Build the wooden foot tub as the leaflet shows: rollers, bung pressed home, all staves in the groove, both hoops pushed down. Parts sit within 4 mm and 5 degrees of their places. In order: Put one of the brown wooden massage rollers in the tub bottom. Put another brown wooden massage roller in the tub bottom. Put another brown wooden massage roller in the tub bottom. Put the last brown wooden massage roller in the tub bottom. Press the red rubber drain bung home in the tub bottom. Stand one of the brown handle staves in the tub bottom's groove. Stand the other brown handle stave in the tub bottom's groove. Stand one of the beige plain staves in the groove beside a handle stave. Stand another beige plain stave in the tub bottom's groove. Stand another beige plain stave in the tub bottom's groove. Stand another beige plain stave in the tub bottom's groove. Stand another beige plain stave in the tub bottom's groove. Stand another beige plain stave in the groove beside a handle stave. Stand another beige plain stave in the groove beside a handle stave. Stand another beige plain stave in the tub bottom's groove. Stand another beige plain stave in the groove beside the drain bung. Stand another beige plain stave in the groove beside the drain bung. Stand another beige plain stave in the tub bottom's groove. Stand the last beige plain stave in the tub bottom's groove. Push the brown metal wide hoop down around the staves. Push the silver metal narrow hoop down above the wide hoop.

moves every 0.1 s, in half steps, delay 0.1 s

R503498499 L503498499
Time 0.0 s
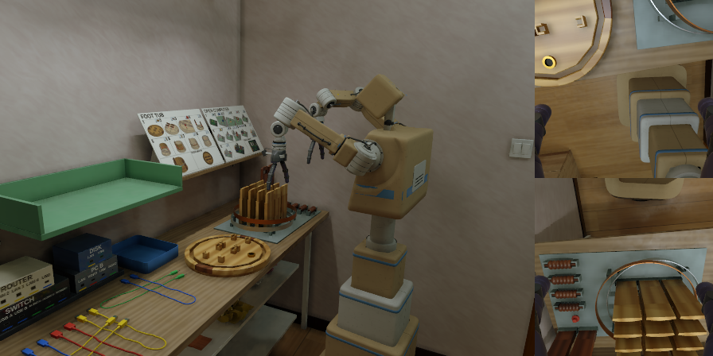C513 R562586718500600500444500417126t500426646i500574647e614514732 L514602657500600500556500583126t500575646i500426647e522523605

B501501503
B502503510
B505507521
B507511532
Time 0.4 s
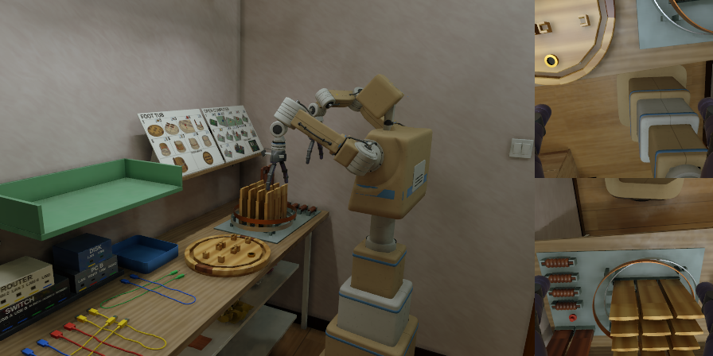C513 R559586717500600500445500416126t500426646i500574647e612514731 L513602655500600500555500584126t500575646i500426647e522523603

B509515543
B511517551
B513520560
B515524568
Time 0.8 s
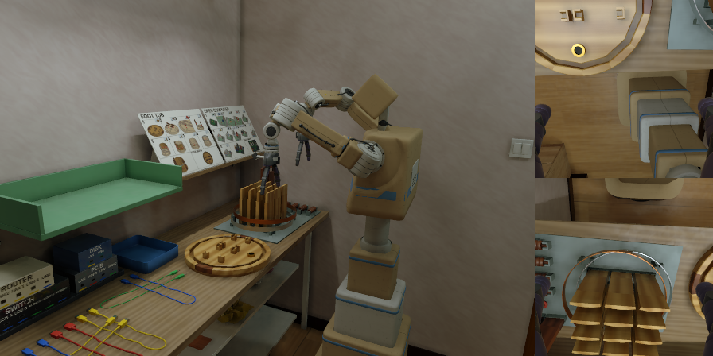C513 R540586702500600500459500409126t500426646i500574647e589514724 L504602634500600500541500591126t500575646i500426647e521523583

B516526574
B516527579
B516528581
B517530584
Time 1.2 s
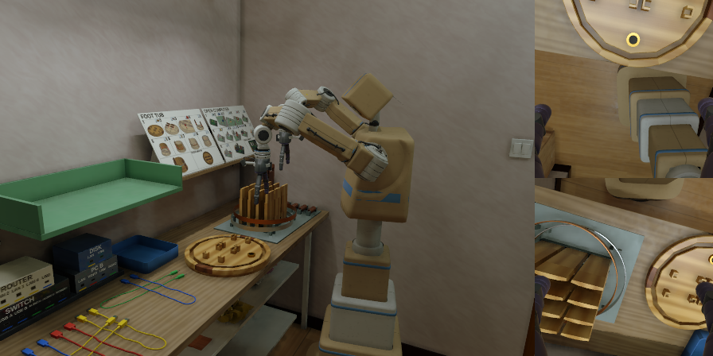C513 R519586679500600500477500403126t500426646i500574647e567514713 L497602605500600500523500597126t500575646i500426647e523523563

B517529583
B518529583
B517527579
B515526574
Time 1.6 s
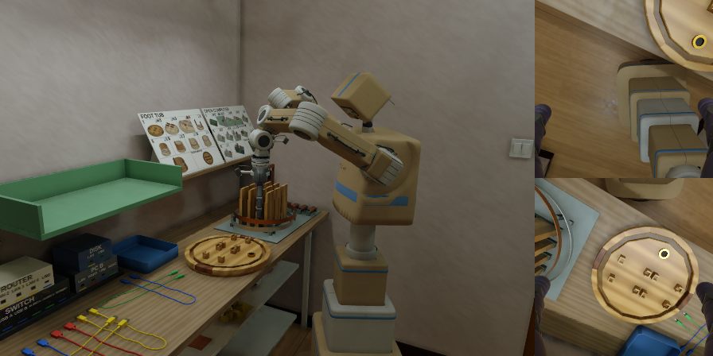C513 R498586641500600500504500400126t500426646i500574647e533514683 L496602564500600500496500600126t500575646i500426647e534523527

B514524568
L506496502 B513521560
B511518552
B510515545
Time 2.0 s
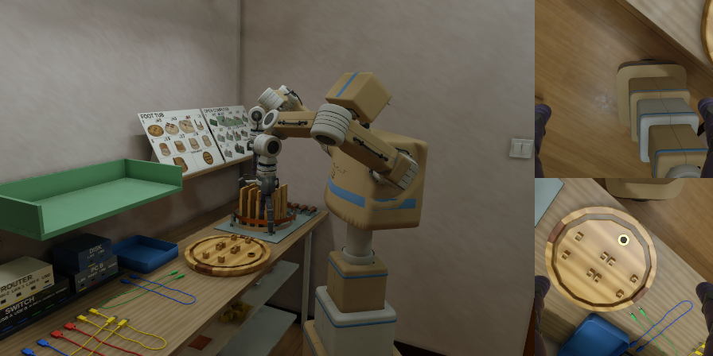C513 R491586613500600500522500402126t500426646i500574647e517514661 L503602537500600500478500598126t500575646i500426647e547523507

B508511535
B505508523
B502504512
hold
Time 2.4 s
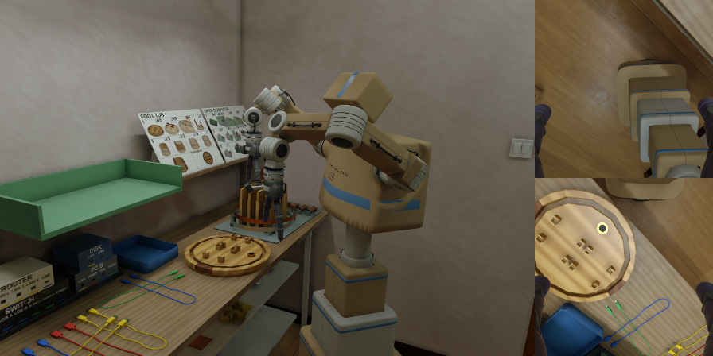C513 R489586602500600500529500404126t500426646i500574647e512514652 L506602527500600500471500596126t500575646i500426647e552523501

hold
hold
hold
hold
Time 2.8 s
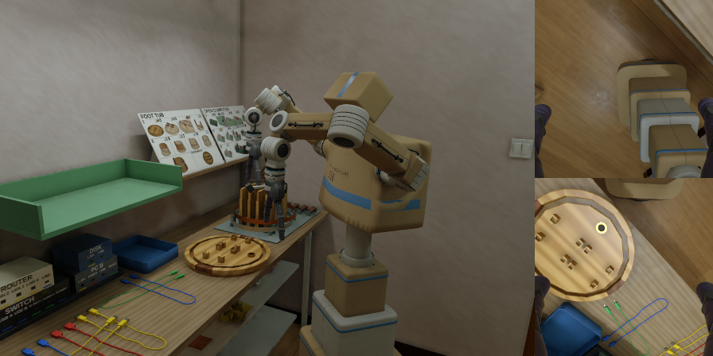C513 R489586602500600500529500404126t500426646i500574647e511514651 L507602527500600500471500596126t500575646i500426647e553523500

hold
hold
R507510519496494500500t500506500i500493500e491502530 L521488478500486500500e520486484
R514526537492488502500t500512500i500488500e484504566 L541476450500472500500e546470465
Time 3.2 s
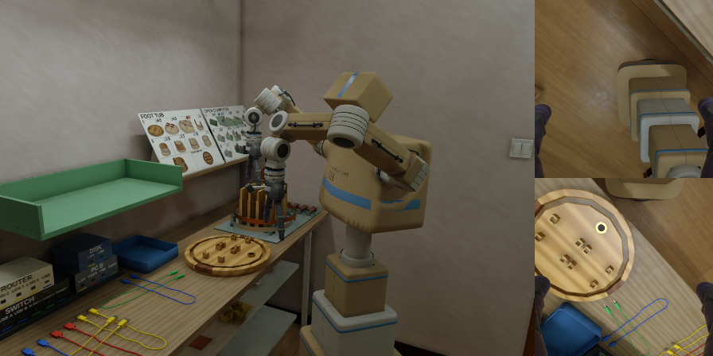C513 R489587603500600499531499405126t500427646i500572647e511514653 L508601525500600500468500595126t500575646i500426647e554522499

R523542560487482501500t500511500i500489500e480508601 L561464423500458500500e573456452
R530552576484478499500t500509499i500490499e479522622 L574458410500448500500e591454451
R535564594479472499500t500506500i500489500e479544644 L581454400500442500500e597466448
R537572605478468498500t500505500i500489500e491564651 L581454400500442500500e594476458
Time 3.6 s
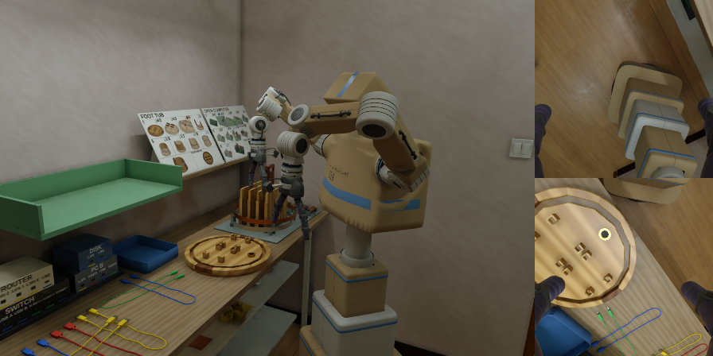C513 R495598617500599488545489411098t500441646i500556647e507518679 L522594507499600500437499578126t500575646i500426647e573514487

R540574611479468496500t500506500i500488500e503578651 L580454397499442497500e589484465
R542574612480468494500t500507500i500489500 L578454400499442497500e579492470
R544572613484470495500t500508500i500489500 L567460414498450499500e562500478
R546570613486470496500t500508500i500488500 L555470433497462498500e544496490
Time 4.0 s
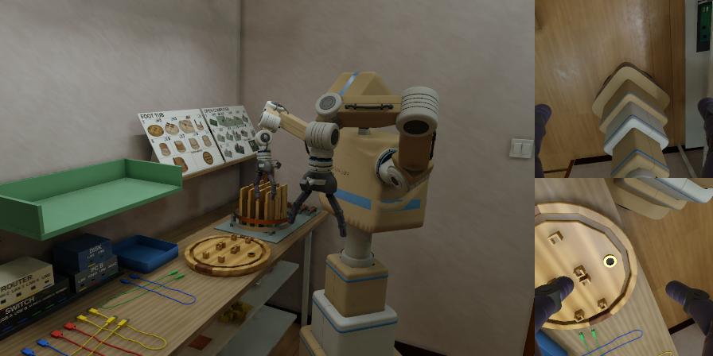C513 R503614640507596474564476427076t500449646i500543647e512535710 L537585487499600501412498547126t500575646i500426647e592512480

R546564610489472495500t500508500i500488500 L531482463497480498500e518492502
R545562612492474495500t500508500i500488500
R547562616493476496500t500508500i500495500
R549558617495478497500t500511500i500494500
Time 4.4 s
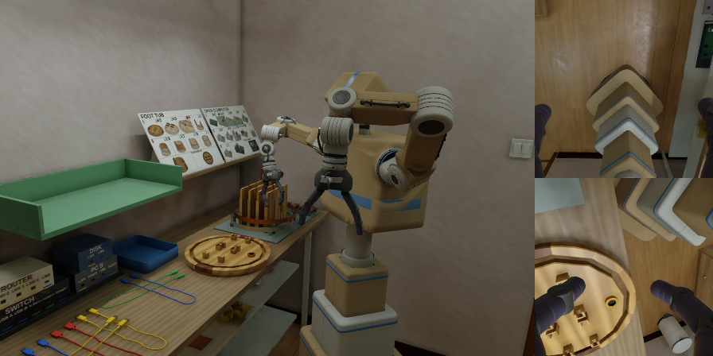C513 R513627663516594469575468442053t500460646i500530647e529553730 L541583482499600500408499539126t500575646i500426647e595512479

R553554617498478499500t500512500
R554550613502480501500t500501500e596552535
R554544613503484502500t500508498i500485496e597518527
R555540614507488504500t500505500i500499500e591492521
